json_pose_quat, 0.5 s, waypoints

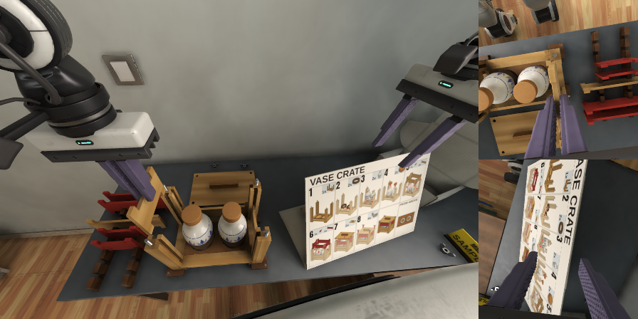R 341 -420 327, 0 0 -100, 100 6 0, 60. L 357 130 304, 0 0 -100, 15 99 0, 7. Base. Head -12 46. Camera 149 -17 581, 68 -15 -72, -21 -98 0
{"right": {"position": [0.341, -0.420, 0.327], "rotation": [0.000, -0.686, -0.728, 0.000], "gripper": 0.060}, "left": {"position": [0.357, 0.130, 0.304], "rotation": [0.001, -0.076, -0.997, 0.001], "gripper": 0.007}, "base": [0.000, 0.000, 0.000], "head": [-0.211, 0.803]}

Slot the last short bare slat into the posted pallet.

{"right": {"position": [0.340, -0.420, 0.328]}, "left": {"position": [0.358, 0.130, 0.158], "rotation": [0.001, -0.067, -0.998, 0.001], "gripper": 0.000}}
